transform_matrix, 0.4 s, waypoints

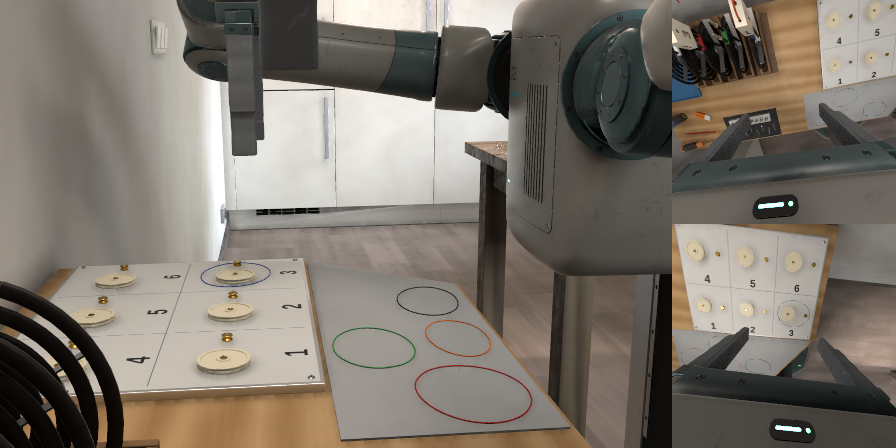R 443 26 973, 0 0 -100, 0 -100 0, 128. L 386 463 1067, 0 0 -100, 0 -100 0, 128. Base. Camera 379 874 1063, -3 -98 -22, -100 4 -1
right matrix: 1.000 -0.001 -0.003 0.443 -0.001 -1.000 -0.002 0.026 -0.003 0.002 -1.000 0.973; gripper: 0.128
left matrix: 1.000 0.001 -0.002 0.386 0.001 -1.000 -0.001 0.463 -0.002 0.001 -1.000 1.067; gripper: 0.128
base: 0.000 0.000 0.000

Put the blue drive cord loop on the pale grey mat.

right matrix: 1.000 0.000 -0.003 0.441 0.000 -1.000 -0.001 0.028 -0.003 0.001 -1.000 0.974
left matrix: 1.000 0.001 -0.003 0.384 0.001 -1.000 -0.001 0.465 -0.003 0.001 -1.000 1.067
base: 0.000 0.000 0.001
